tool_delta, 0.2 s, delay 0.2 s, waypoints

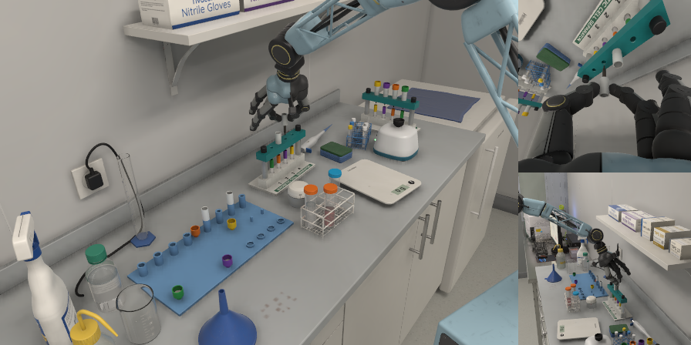R 49 486 1186, -5 87 50, -100 -2 -6, 12, tips 0 -19 175, 30 95 176, 0 16 178, -30 94 176. Base. Camera 1592, -3 50 87, 100 5 0

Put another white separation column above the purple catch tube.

R507499513501501502488t500509497i500500500m500486494r500500500 B501500501
